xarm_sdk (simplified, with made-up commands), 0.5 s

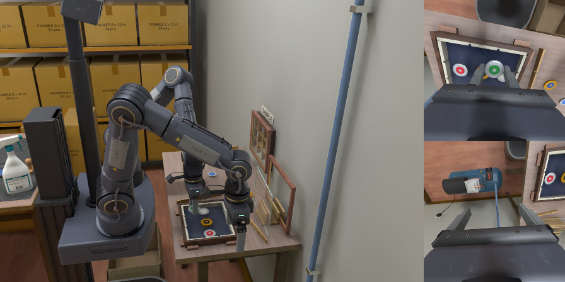R 399 -380 202, 0 0 -100, 0 100 0, 110. L 324 -49 66, 0 0 -100, -8 100 0, 42. Base. Camera 179 -1153 876, 17 89 -43, 98 -18 1
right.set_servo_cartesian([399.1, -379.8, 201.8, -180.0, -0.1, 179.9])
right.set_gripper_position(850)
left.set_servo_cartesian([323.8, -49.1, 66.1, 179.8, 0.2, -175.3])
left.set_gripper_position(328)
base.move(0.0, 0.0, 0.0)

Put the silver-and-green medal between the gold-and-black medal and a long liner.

right.set_servo_cartesian([399.0, -379.8, 201.9, -180.0, -0.1, 179.9])
left.set_servo_cartesian([317.9, -80.2, 47.7, 180.1, -0.1, -179.8])
left.set_gripper_position(252)
